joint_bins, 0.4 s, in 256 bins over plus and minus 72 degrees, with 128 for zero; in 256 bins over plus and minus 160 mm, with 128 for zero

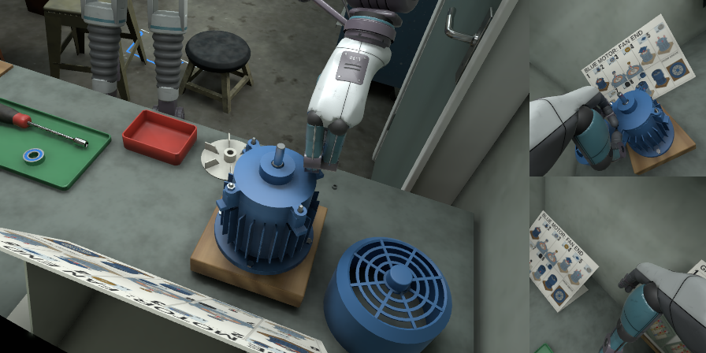R joints 84 37 -61 116 47 -97 64, 682 -70 365, 0 0 -100, 100 0 0, 119, tips 21 -14 152, 30 130 154, 6 130 155. L joints 71 78 -72 108 63 -42 25, 654 441 184, 5 0 -100, -97 23 -5, 2, tips 24 -42 134, 27 -75 136, 9 -54 93. Torso joints 539. Base. Camera 1102 328 621, -68 6 -73, -4 99 12

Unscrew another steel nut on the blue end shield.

128 128 128 128 128 128 128 255 128 128 128 128 128 128 128 128 128 127 126 130 115 180 130 50 5 128 128 128 128 128 128 128 128 128 128 128 128 128
